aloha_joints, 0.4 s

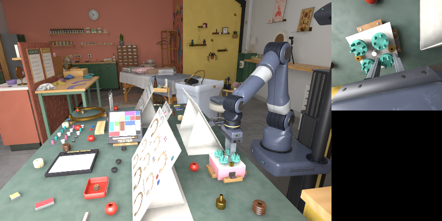R joints -31 25 94 0 61 26, 408 208 78, 0 0 -100, 7 -100 0, 36. Torso joints 411. Base. Camera 736 997 547, -6 -95 -31, -100 7 -3
[-0.535, 0.435, 1.640, 0.003, 1.067, 0.462, 0.33, 0.411, 0.000, 0.000, 0.000]

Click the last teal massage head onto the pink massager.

[-0.535, 0.427, 1.638, 0.001, 1.079, 0.463, 0.00, 0.411, 0.000, 0.000, 0.000]
